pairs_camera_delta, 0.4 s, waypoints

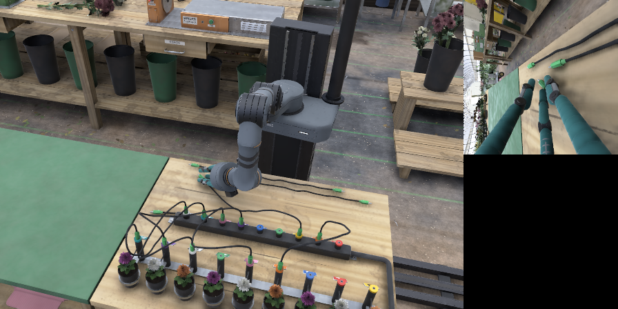R -106 80 1543, -52 2 85, 85 13 52, 26. Base. Camera 1861, 2 -78 -63

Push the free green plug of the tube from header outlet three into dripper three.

position x=-2 y=+2 z=+3 rotation rx=+0.0 ry=-0.1 rz=-0.6 grip=-13 | base forward=+0 left=+0 turn_left=+0.0
